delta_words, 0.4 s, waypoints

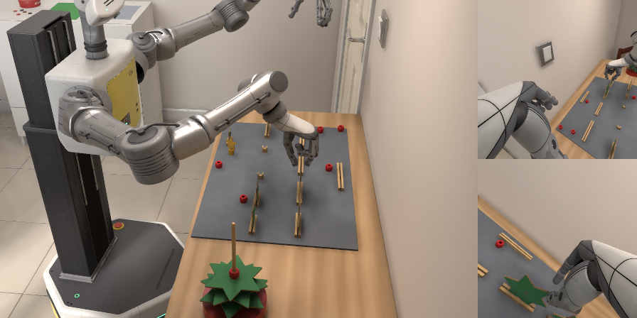R 161 756 1133, 6 99 -10, 99 -7 -12, 6, tips 16 34 135, 17 66 136, 7 47 81, -11 44 71. L 214 543 1656, -28 90 -32, -74 0 67, 104, tips 9 10 133, 25 -112 135, 6 -113 135, -11 -113 131. Base. Camera 893, 0 55 83, 100 1 0

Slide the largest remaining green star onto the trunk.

R right 2 down 24t500502500i500500499m500501500r500500500 L right 0i500500500m500500500 B500501500
